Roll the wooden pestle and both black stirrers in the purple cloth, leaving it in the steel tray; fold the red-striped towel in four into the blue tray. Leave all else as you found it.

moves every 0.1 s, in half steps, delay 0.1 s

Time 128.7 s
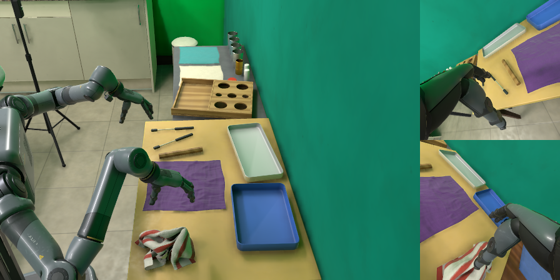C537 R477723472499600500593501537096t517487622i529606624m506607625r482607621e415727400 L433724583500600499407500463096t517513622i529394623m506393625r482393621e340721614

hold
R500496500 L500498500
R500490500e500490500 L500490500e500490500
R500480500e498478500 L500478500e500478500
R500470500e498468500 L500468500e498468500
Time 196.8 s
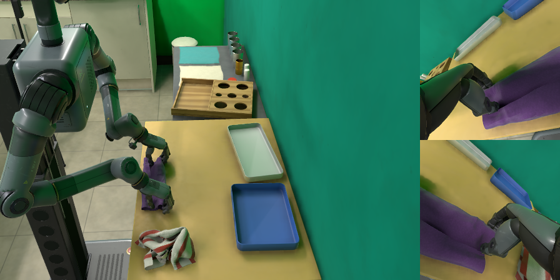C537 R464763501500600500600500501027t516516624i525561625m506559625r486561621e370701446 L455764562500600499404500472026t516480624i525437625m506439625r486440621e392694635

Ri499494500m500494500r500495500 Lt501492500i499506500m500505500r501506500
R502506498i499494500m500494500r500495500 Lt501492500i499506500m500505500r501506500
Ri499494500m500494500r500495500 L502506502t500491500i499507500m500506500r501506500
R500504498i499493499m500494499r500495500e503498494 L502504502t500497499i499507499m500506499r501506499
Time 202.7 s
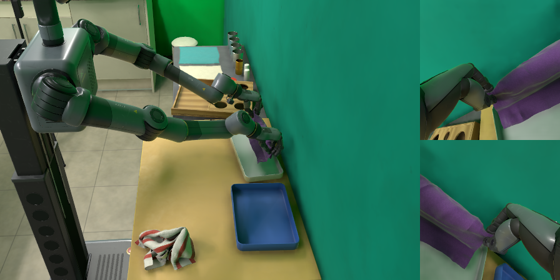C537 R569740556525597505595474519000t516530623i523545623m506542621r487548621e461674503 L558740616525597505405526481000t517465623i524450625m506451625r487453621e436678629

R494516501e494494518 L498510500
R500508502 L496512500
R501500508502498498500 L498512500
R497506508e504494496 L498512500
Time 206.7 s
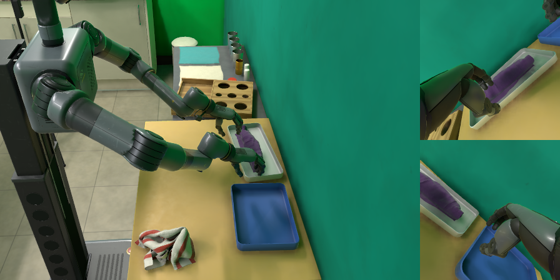C537 R542741523523597506593477528046t517515623i526578625m506578624r485578621e467656445 L527744585524597503403524498046t517485624i526422624m506422624r485422621e419685636

R453492399497492510500 L446496410501518508500e505506490
R453492399497492508500 L447496408499518508500e508510485
R453490403497492508500 L446496410499516508500e510512483
R453490401497492510500 L446496410501516508500e512514477
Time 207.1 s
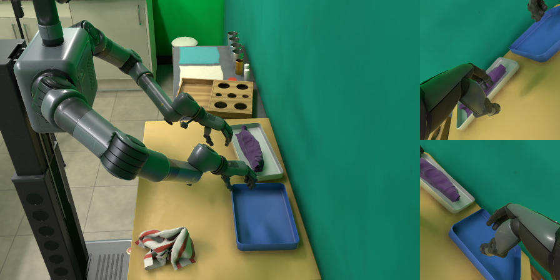C537 R532738501517598505593482533046t517515623i526578625m506578624r485578621e457647428 L515743565519598501402519511046t517485624i526422624m506422624r485422621e420687634

R453492403497492510500 L446496410501516508500e515516473
R451494403497492510500 L446496410501516508500e517516469
R451494403497492508500 L446496410501516508500e517518466
R449496403497490508500 L446496410501516506500e518518462
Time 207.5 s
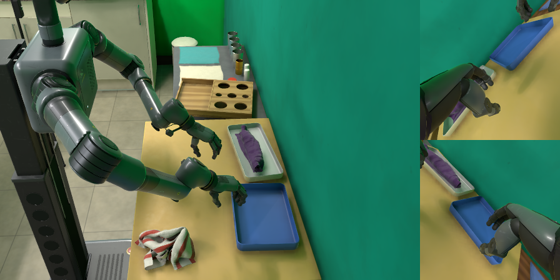C537 R522736480510599504591489539046t517515623i526578625m506578624r485578621e444638416 L503742545513599500404513523046t517485624i526422624m506422624r485422621e423690628

R447500404497488506500 L446496410501516508500e520518460
R447500406495490506500 L446496410501516508500e521516454
R447502406495490506500 L446496410499516508500e521516450
R446502410497490506500 L448496413499516508500e519514450
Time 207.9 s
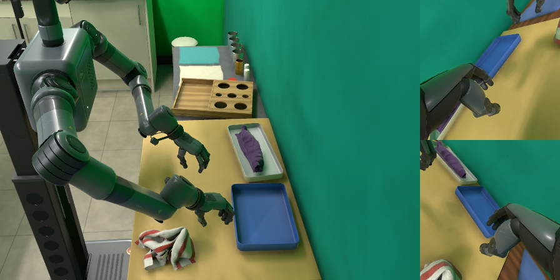C537 R510735459506600502588494546046t517515623i526578625m506578624r485578621e429632408 L491741526508600500407507535046t517485624i526422624m506422624r485422621e427694619

R448504413497490506500 L450496417501516506500
R450502417498490504500 L451496421501514506500
R449504421498490504500 L453498423499514508500
R460504438498492504500 L466496440499512506500
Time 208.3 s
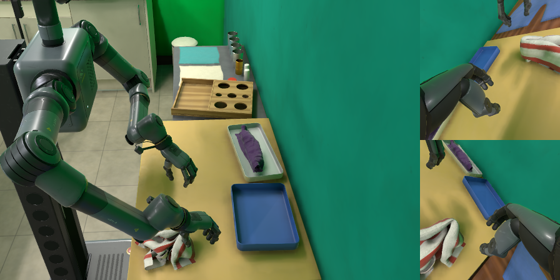C537 R499736439502600500585498553046t517515623i526578625m506578624r485578621e415630405 L479740507503600500411502545046t517485624i526422624m506422624r485422621e431697607

R476502461 L477498464500508502500
R488502481500498502500 L490500481500504502500
hold
hold
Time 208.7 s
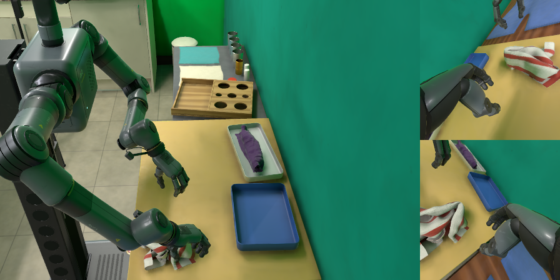C537 R492736429501600500582500557046t517515623i526578625m506578624r485578621e412626405 L473740497500600501414500551046t517485624i526422624m506422624r485422621e432698600

hold
hold
R497506512500508500500t500501500i500499500r500497500
R496514524500514500500t500506500i500497500m500499500
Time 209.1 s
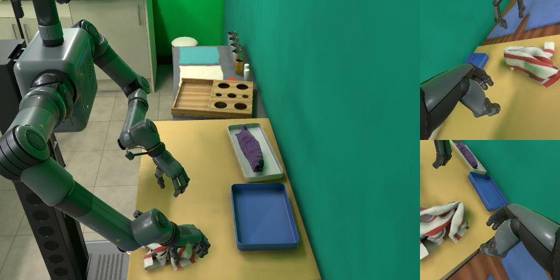C537 R492736429500600500582500557046t517515623i526578625m506578624r485578621e412626405 L473740497500600500414500551046t517485624i526422624m506422624r485422621e433698600

R493520529500516500500t500503500m500498500r500498500
R491520529500518500500t500505500i500497500
R489520527500518500500t501510499i500494499m500496500 L498498500
R491518527500518500500t500499500i500500499m500499500
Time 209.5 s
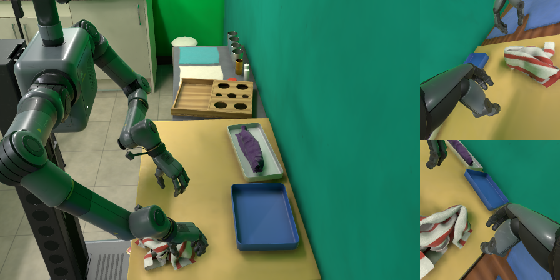C537 R491740435500600500588500547040t517519623i526575625m506576624r485575621e409631404 L473740498500600500414500551046t517485624i526422624m506422624r485422621e432698600

R494516525500518500500i500501500e472548495
R494516525500516500500
R492514521500514500500
Rt500499500
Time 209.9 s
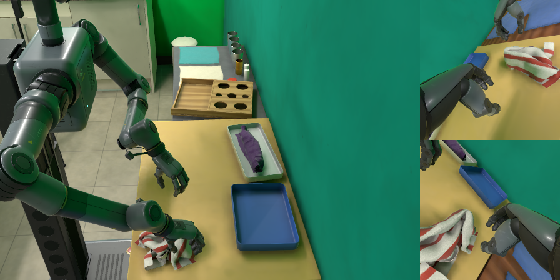C537 R489744441499600500594501534039t517519623i526575625m506575624r485575621e403640403 L473740497500600500414500551046t517485624i526422624m506422624r485422621e432698600

L500500500
hold
hold
R502510498
R504522496498500502500
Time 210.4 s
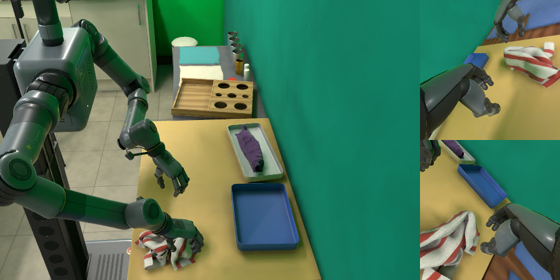C537 R488745442500600500595500531040t517518623i526575625m506575624r485575621e402643403 L473740497500600500414500551046t517485624i526422624m506422624r485422621e432698600

R509538493
R511550491498500504500
R504550498
R499544506
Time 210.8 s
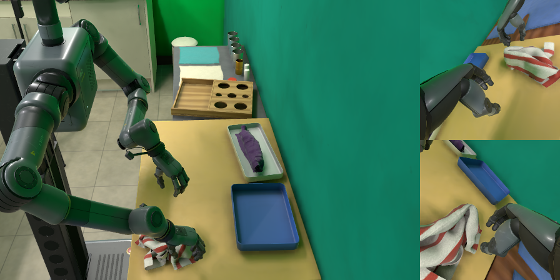C537 R490753441497600499595503531040t517518623i526575625m506575624r485576621e404650403 L473740497500600500414500551046t517485624i526422624m506422624r485422621e432698600

R495540508
R495534508
R497528506
R500522504
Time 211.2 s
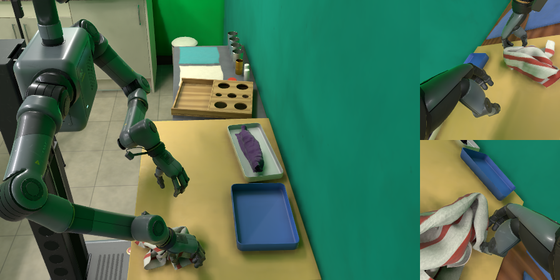C537 R489762442497600499595503532040t517518623i526575625m506575624r485576621e403659405 L473740497500600500414500551046t517485624i526422624m506422624r485422621e432698600

hold
R496508500500500502500
Ri500502500
Ri500503500
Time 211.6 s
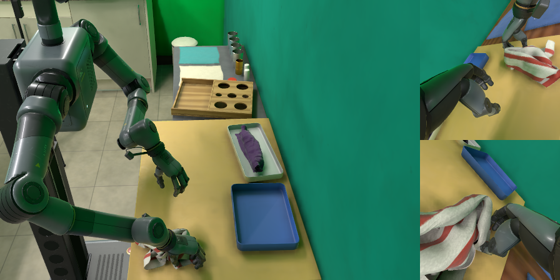C537 R490764443498600499595502532039t517518623i526573624m506575624r485576621e403661406 L473740497500600500414500551046t517485624i526422624m506422624r485422621e432698600

Rt500503500i500499500m500498500r500497500
R494510499t500505500i500497501m500495500r500495500
hold
R492510497t500504500m500495500r500495500
Rt500504500i500495500m500495500r500495500
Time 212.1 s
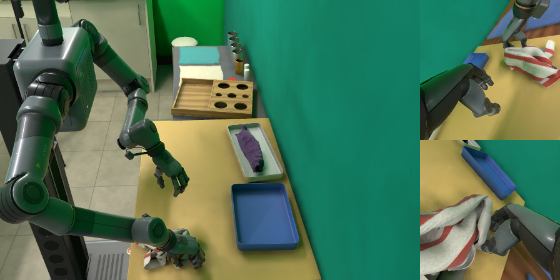C537 R490764443498600499595502532034t517522623i526572625m506571624r485571621e403661406 L473740497500600500414500551046t517485624i526422624m506422624r485422621e432698600

Rt500504500m500495500r500495500
R490512497t500504500i499494500m500495500r500495500
Rt500504500i500499500m500495500r500495500
Rt500504500m500495500r500495500
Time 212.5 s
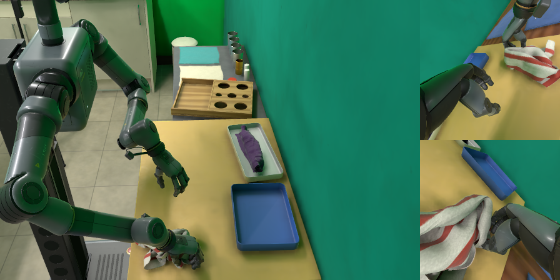C537 R490764443498600499595502532026t517525624i526570625m506566624r486566621e403661406 L473740498500600500414500551046t517485624i526422624m506422624r485422621e432698600

R490512495t500504500i500501500m500495500r500495500
Rt500505500m500495500r500495500
Rt500505500m500495500r500495500
R492510497t500505500m500495500r500495500
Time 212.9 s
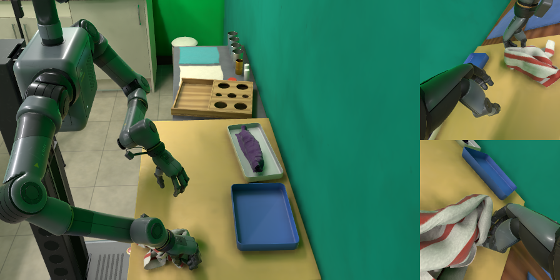C537 R489764442498600499595502532019t517530624i526571625m506560625r486560621e402661406 L473740498500600500414500551046t517485624i526422624m506422624r485422621e432698600

R490510497t500505500m500495500r500495500
Rt500505500i500499500m500495500r500495500
R490510497t500505500m500495500r500495500
R490508495t500506500m500495500r500494500
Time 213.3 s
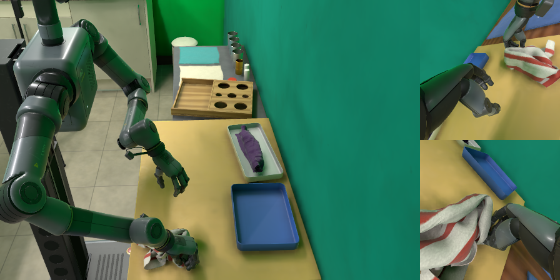C537 R489764442498600499595502532012t516535624i526572625m506554625r487554621e402661406 L473740497500600500414500551046t517485624i526422624m506422624r485422621e432698600

Rt500506500i500499500m500494500
R496506498t500507499
R496504498t501506499m500497498r500501500
Rt501509497i500495499m500495497r500505500
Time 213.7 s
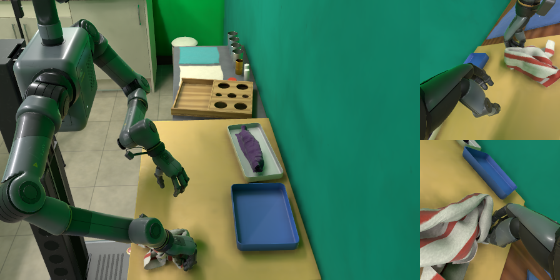C537 R488764442498600499595502532008t516538625i526572625m506552627r487548621e402660406 L473740497500600500414500551046t517485624i526422624m506422624r485422621e432698600

Rt501513496i499493499m500494497
Rt502515495i499491499m500492497
hold
R498502500i500496499
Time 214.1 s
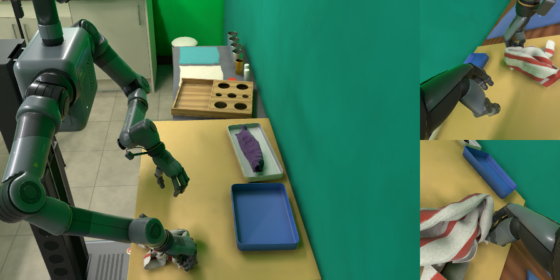C537 R488764442497600499595503532000t518544623i525567624m506551626r487553621e402660405 L473740497500600500414500551046t517485624i526422624m506422624r485422621e432698600

Ri500497499r500499500
hold
R500496500t500508497
R502484498
R506470499
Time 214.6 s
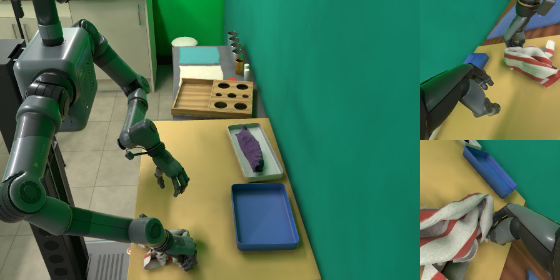C537 R487764442497600499595503532000t519546622i525564624m506550626r487552621e402660405 L473740497500600500414500551046t517485624i526422624m506422624r485422621e432698600

R508456499m500494497
R510446499
R514444501500500498500
R516442502500498496500
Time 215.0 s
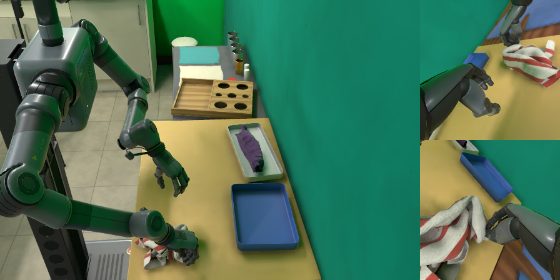C537 R489755441497600499595503532000t519549622i525564624m506546624r487552621e403651404 L473740497500600500414500551046t517485624i526422624m506422624r485422621e432698600

R520434502505498490500
R524428502506500484500
R526426504506500482500
R527426507506498482500
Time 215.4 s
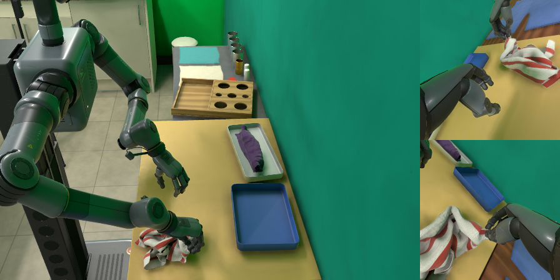C537 R494740442504600501595496532000t519549622i525565624m506546624r487552621e402642403 L473740497500600500414500551046t517485624i526422624m506422624r485422621e432698600

R529426507508498481500
R530426505508500483500
R528426505506500482500
R528428505506500482500
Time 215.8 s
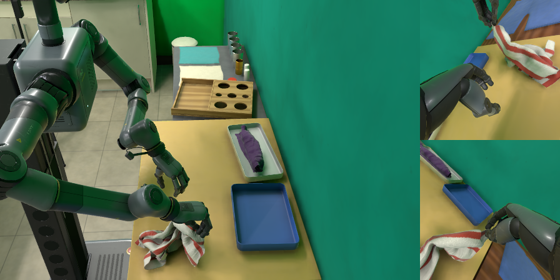C537 R501724443518598506593481532000t519549622i525565624m506546624r487552621e398638403 L473740497500600500414500551046t517485624i526422624m506422624r485422621e432698600

R528428505506500482500
R530426505506498480500
R530426505506498480500
R526436504506500484500
